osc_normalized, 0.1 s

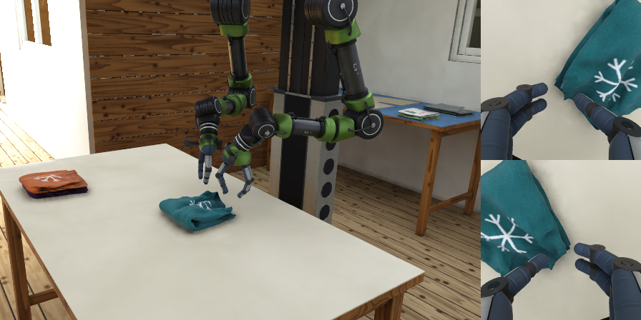R 306 -72 95, 10 -1 -100, -51 -86 -4, 35, tips 0 -26 145, 12 25 146, -12 26 147. L 312 82 95, 9 0 -100, 50 -86 5, 34, tips 0 26 146, 12 -25 147, -12 -25 147. Base. Camera 1194 1069 609, -65 -70 -30, -74 67 3

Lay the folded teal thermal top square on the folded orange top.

[-0.001, -0.002, 0.011, -0.002, 0.007, -0.020, 0.45, 0.000, 0.000, 0.000, 0.000, 0.000, 0.000, 0.000, 0.000, 0.000, 0.007, 0.002, 0.011, 0.011, 0.017, 0.015, 0.46, 0.000, 0.000, 0.000, 0.000, 0.000, 0.000, 0.000, 0.000, 0.000, 0.000, 0.000, 0.000]
